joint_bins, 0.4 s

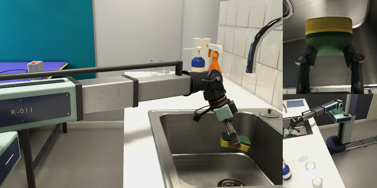R joints -24 89 140 175 -19 -69 45, 856 289 856, 44 -13 -89, 30 95 0, 48. Torso joints 581. Base. Camera 442 -538 1266, 9 96 -28, 100 -10 0

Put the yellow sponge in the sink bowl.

131 114 129 128 127 142 130 123 128 128 128 128
